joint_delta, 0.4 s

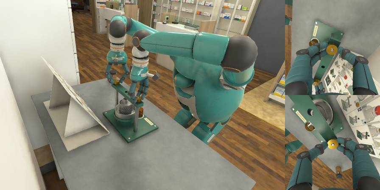R joints 132 54 -81 94 -70 93 -90, 508 -75 208, 1 0 -100, 93 -37 1, 22, tips 0 -20 145, 12 19 147, -12 18 146. L joints 144 60 -98 102 -61 82 96, 480 99 205, 0 -1 -100, 87 50 0, 24, tips 0 21 146, 12 -20 146, -12 -20 146. Torso joints 376. Base. Camera 772 640 590, -43 -74 -52, -89 46 8

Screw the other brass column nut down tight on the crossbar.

R527502461498521475865483t500519492i500484494m500487495 L455504564502471533128480t500470485i500523491m500523491 B500500500
